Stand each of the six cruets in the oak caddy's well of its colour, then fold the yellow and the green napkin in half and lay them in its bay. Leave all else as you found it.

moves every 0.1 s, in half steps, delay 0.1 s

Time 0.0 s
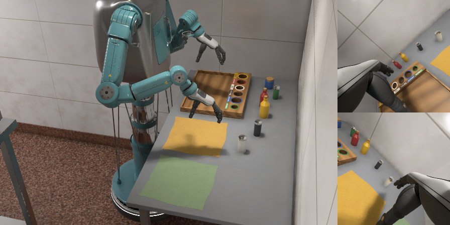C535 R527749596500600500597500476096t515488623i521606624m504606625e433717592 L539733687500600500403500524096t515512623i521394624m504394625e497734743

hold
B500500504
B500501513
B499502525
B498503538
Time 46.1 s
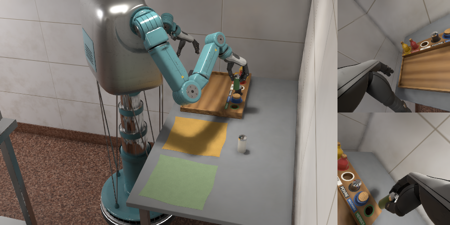C535 R568741660500600500600500498020t515529624i521565625m503564625e509724604 L515748737501600501409501459096t515512623i521394624m504394625e435737755

hold
R500522500
R498546500
R496574501
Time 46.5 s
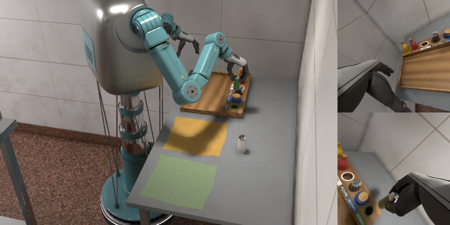C535 R568746660500600500600500498020t515529624i521565625m503564625e507725603 L515748737501600501409501459096t515512623i521394624m504394625e435737755

R498590500
R498584498
R498564498
R500536500
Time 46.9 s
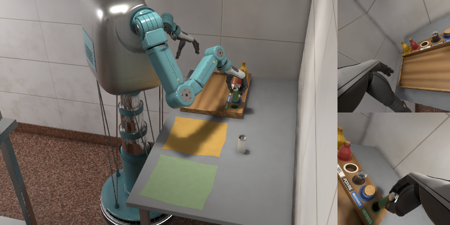C535 R567762659500600500600500498020t515529624i521565625m503564625e500728602 L515748737501600501409501459096t515512623i521394624m504394625e435737755

hold
R500500500
hold
hold
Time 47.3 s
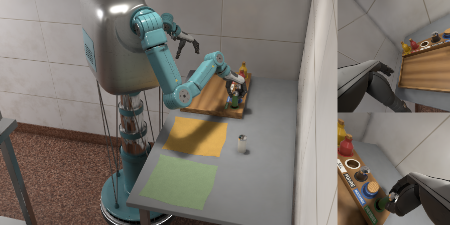C535 R567764659500600500600500498020t515529624i521565625m503564625e499728602 L515748737501600501409501459096t515512623i521394624m504394625e435737755

hold
R500500502
R501504504
R501506504
R500508502
R500510500
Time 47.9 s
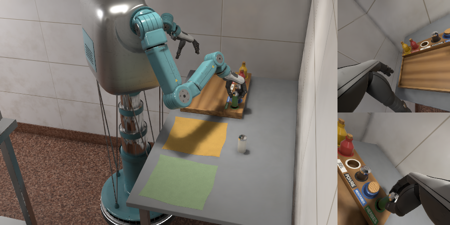C535 R568765660500600500600500498020t515529624i521565625m503564625e499728602 L515748737501600501409501459096t515512623i521394624m504394625e435737755

R500512500
R500512500
R500512500t503524492i499482494
R498512500
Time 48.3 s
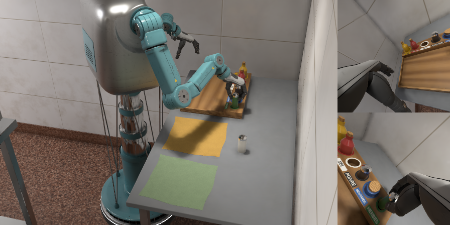C535 R568767660500600500600500498020t515529624i521565625m503564625e498729602 L515748737501600501409501459096t515512623i521394624m504394625e435737755

R498512500
R500510500
R500510500
R500512500
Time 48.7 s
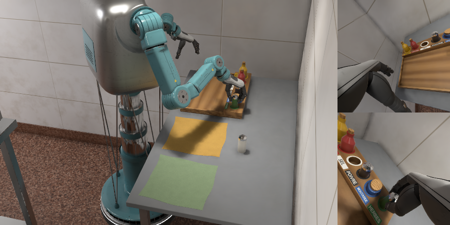C535 R568770660500600500600500498020t515528624i521564625m503563625e498729603 L515748737501600501409501459096t515512623i521394624m504394625e435737755

R500512500
R500510500
R500510500
R500510500
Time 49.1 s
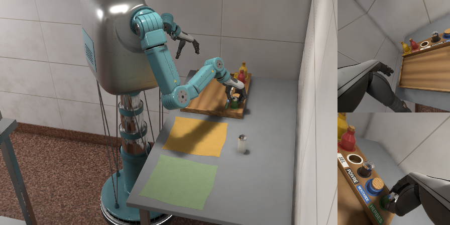C535 R567772660500600500600500498020t515528624i521564625m503563625e497729603 L515748737501600501409501459096t515512623i521394624m504394625e435737755

R500508500
R500506500
hold
hold
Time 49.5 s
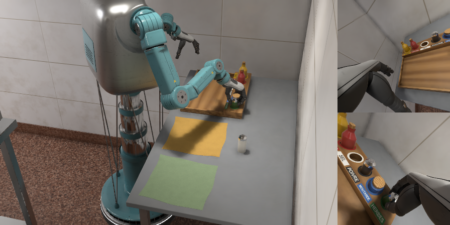C535 R567773660500600500600500498020t515528624i521564625m503563625e497730603 L515748737501600501409501459096t515512623i521394624m504394625e435737755

Rt501513496i500491497m501495498
R500500500500502502500t499500500i500499500m500499500
Rt500499500i500501500m500501500
R500498500500502500500t500499500i500502500m500502500
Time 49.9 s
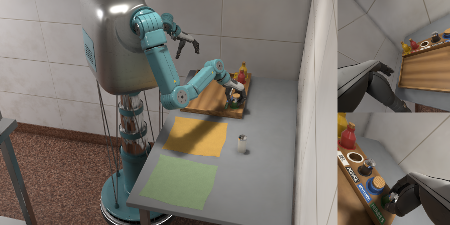C535 R567773660500600500600500497024t515526624i521566626m503564625e497730603 L515748737501600501409501459096t515512623i521394624m504394625e435737755

R499482496500502500500t500499500i500503500m500503500
R499462488500506500500t500498500i500503500m500503500e510492488
R502448461500512500500t501492500i500508500m500509500
R500448433500520500500t501488500i500512500m500513500
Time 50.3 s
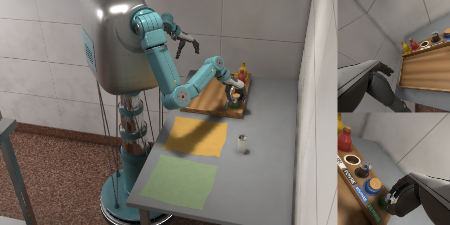C535 R568767656500600500600500492030t515523624i521570626m503569625e498728601 L515748737501600501409501459096t515512623i521394624m504394625e435737755

R499460408500522500500t500487500i500513500m501514500
R498474396500522500500
R497482392500520500500
R497486392498520500500
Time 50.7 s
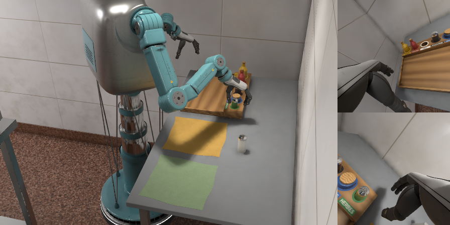C535 R567760633500600501597500475056t515511624i521582626m504582625e493723589 L515748737501600501409501459096t515512623i521394624m504394625e435737755

R499486392498520500500
R499486392500520500500
R499486390500520500500e467462452
R497486390498520500500
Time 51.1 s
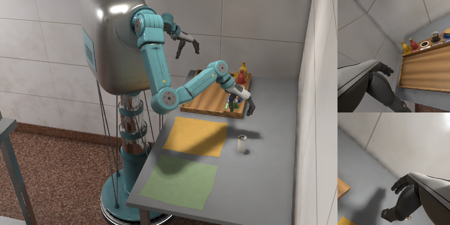C535 R567757610500600501592500461057t515511624i521582626m504583625e485716578 L515748737501600501409501459096t515512623i521394624m504394625e435737755

R498486394498520500500
R499486400500520500500
R498488416500516500500
R499492439498512500500
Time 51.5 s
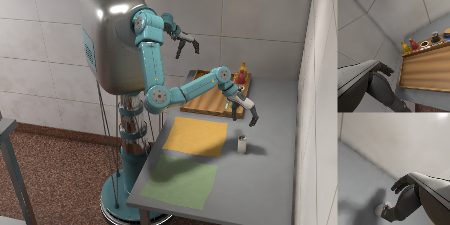C535 R567754593500600501587500451057t515511624i521582626m504583625e479711572 L515748737501600501409501459096t515512623i521394624m504394625e435737755

R499496467
hold
R500500500500500500500
hold
hold
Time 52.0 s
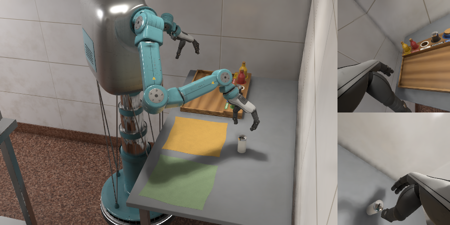C535 R567754588500600500586500449057t515511624i521582626m504583625e478711572 L515748737501600501409501459096t515512623i521394624m504394625e435737755

R500514500
R500530500
R498548502e495510507
R498560502
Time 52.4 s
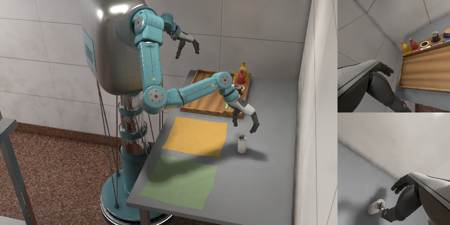C535 R566759588500600500586500449057t515511624i521582626m504583625e477712573 L515748737501600501409501459096t515512623i521394624m504394625e435737755

R498568502
R500564502
R498552500
R498536500
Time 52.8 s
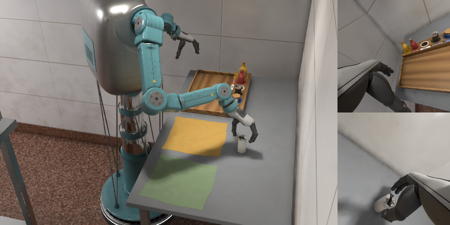C535 R566772589500600500586500449057t515511624i521582626m504583625e476716576 L515748737501600501409501459096t515512623i521394624m504394625e435737755

R500518500
R500506500
hold
hold
hold
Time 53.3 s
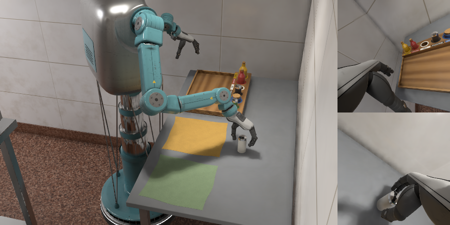C535 R566775589500600500586500449057t515511624i521582626m504583625e476717577 L515748737501600501409501459096t515512623i521394624m504394625e435737755

Rt500507500i500495500m500494500
Rt500513500i500489500m500489500
Rt500513500i500488500m500488500
Rt500511500i500487500m500488500
Rt500510500i500488500m500489500
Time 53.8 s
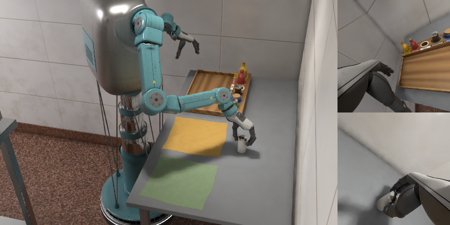C535 R566775589500600500586500449032t515523625i521570626m504570626e476717577 L515748737501600501409501459096t515512623i521394624m504394625e435737755

Rt500503500i500497500m500494500
Rt501505499i499496499m500499499
Rt502516495i499491496m500497497
Rt503526492i499484495m500494497
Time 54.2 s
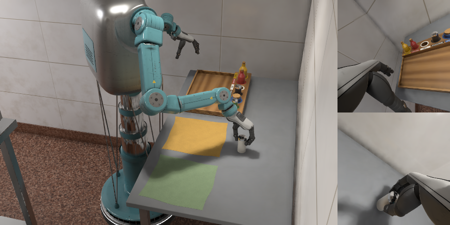C535 R566775589500600500586500449029t515524625i521568626m504568626e476717577 L515748737501600501409501459096t515512623i521394624m504394625e435737755

Rt503527491i499483494m500492497
R500488500500498500500i499481494m500491497
R500468500500496500500t502526492
R501442506500492500500
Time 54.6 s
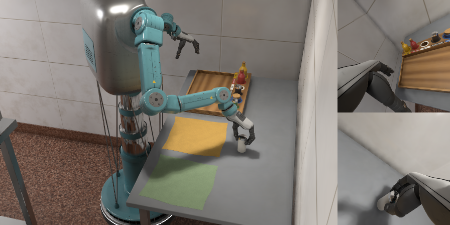C535 R566772589500600500587500450027t515525624i521568625m503567625e476716576 L515748737501600501409501459096t515512623i521394624m504394625e435737755

R504416520500488500500m501491497e510466471
R507414543500484500500e521468475
R510430574500482500500e537484490
R512454596500482500500e551502508
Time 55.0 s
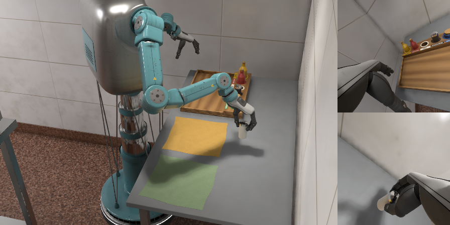C535 R567755600500600500592500461027t515525624i521567625m504567625e480711572 L515748737501600501409501459096t515512623i521394624m504394625e435736755

R515474607500484500500
R516486611500484500500
R514490614500484500500
R514490614502484500500
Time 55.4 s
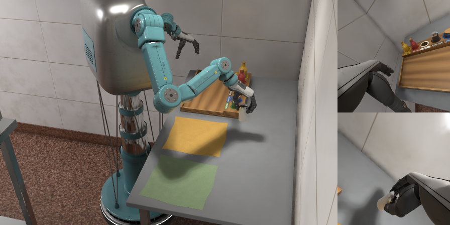C535 R570752620500600499595500470027t515525624i521567625m504567625e493715579 L515748737501600501409501459096t515512623i521394624m504394625e435737755

R514492614502486500500
R514492612500486500500
R514490612500484500500
R514490614500484500500
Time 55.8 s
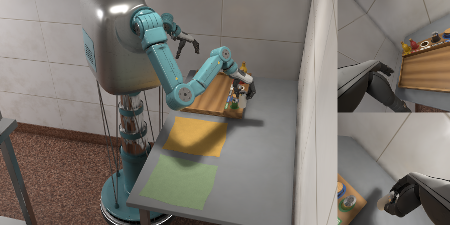C535 R573750647500600499598500482027t515525624i521567625m504567625e504721593 L515748737501600501409501459096t515512623i521394624m504394625e435737755

R514490614502486500500
R514490612502486500500
R514490612502484500500
R512490612500484500500e540498583
